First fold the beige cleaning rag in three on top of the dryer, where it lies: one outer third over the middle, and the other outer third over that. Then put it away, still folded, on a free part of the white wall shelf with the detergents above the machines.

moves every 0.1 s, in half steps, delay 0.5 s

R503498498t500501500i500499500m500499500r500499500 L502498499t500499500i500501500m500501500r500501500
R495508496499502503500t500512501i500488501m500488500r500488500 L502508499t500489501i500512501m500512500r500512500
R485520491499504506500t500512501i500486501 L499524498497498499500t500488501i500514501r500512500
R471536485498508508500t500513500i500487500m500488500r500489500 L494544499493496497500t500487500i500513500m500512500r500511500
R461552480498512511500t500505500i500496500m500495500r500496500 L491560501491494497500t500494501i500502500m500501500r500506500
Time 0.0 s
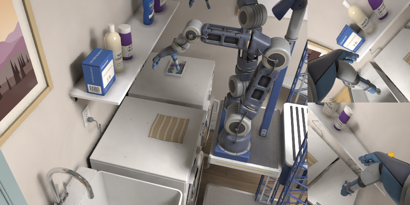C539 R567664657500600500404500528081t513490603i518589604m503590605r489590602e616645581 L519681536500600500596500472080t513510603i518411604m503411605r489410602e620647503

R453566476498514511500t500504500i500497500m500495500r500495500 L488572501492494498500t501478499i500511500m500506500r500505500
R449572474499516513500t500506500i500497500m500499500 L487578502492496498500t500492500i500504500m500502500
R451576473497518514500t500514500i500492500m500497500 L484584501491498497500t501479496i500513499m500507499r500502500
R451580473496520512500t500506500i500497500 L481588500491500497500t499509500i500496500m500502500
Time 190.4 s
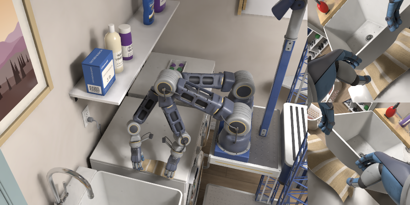C539 R487826523521598503483507402042t513512604i518566605m503566605r490567602e529728582 L522826512487598516532489594042t512488604i517434605m503434605r489433602e522700539

R510498527466500510500 L509498525466500510500
R509498525468500509500 L510498522469498511500
R506500520474500508500 L510500519474498508500
R505502516478500507500 L507502514478500507500
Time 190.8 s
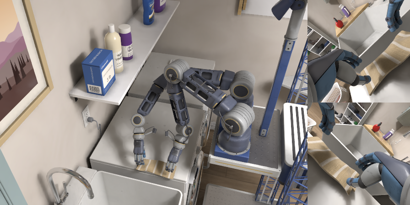C539 R489825528515597480484483403042t513512604i518566605m503566605r490567602e534737604 L524825518480598493532514594042t512488604i517434605m503434605r489433602e536706567

R506500508488500503500 L504500507488500503500
R504498502496500501500
L502498499
R502500499
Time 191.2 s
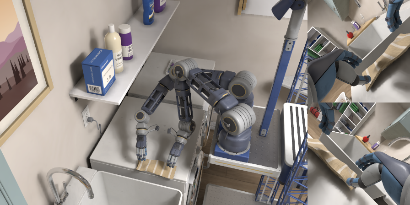C539 R490825533508591458486460410042t513512604i518566605m503566605r490567602e542751618 L525825522473592471530537588042t512488604i517434605m503434605r489433602e545714578

hold
hold
R502500496
L501498497
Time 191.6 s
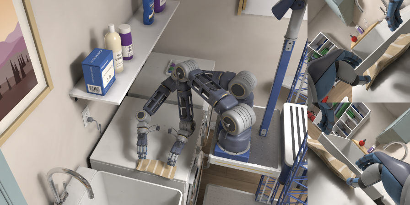C539 R490825534506588453486454412042t513512604i518566605m503566605r490567602e544755620 L526825523472590466530542586042t512488604i517434605m503434605r489433602e546716579

R502500496
hold
hold
hold
R502506499504500499500 L503508501t500499500
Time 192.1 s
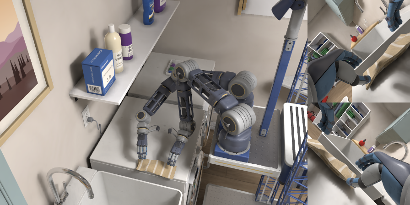C539 R490825533506588453486454412042t513512604i518566605m503566605r490567602e544755620 L526825523472590466530542586042t512488604i517434605m503434605r489433602e546716579

R499516498506500498500 L502518503498500501500
R499522498 L502524503
R502524499500500500500 L504526502497500502500
R503524498498500501500 L502526499
R501522497498500501500t500502500r500498500 L501522497498500501500t500499500m500501500r500502500
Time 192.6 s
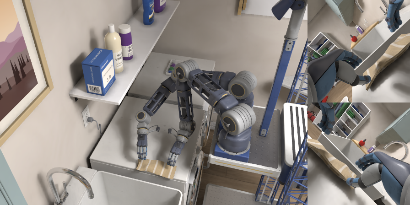C539 R490826533507589454486455412042t513512604i518566605m503566605r490567602e543755619 L526826523472590466530542586042t512488604i517434605m503434605r489433602e546717579

R499518496t500506500i500497500m500499500 L501516494t501495500i500503500m500502500
R498512494t500505500i500495500m500495500r500495500 L500512493t500496500i500505500m500505500r500505500
R500508493504500499500i500498500m500499500 L499508491506500498500i500502500m500501500
R500504493511500498500t500507499i500496500m500497500r500495500 L500506493512500497500t500493499i500504500m500503500r500506500
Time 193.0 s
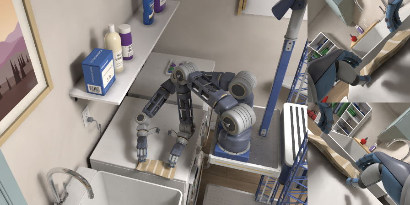C539 R490831533507589455486456411042t513512604i518566605m503566605r490567602e543758617 L526831524471589464529544585041t512487604i517434605m503434605r489433602e546724581

R497502492516500495500t500504500i500496500m500495500r500496500 L500504493516500495500t500499500i500501500m500501500
R497504492520500494500t500503500i500496500m500495500r500494500 L500504493520500494500t500496500i500503500m500503500r500504500
R498502494523500495500t500502500i500496500m500495500 L500502493520500494500i500504500m500505500r500504500
R500500493520500494500t500503500i500496500m500495500r500495500 L500502493520500494500t500497500i500504500m500505500r500505500
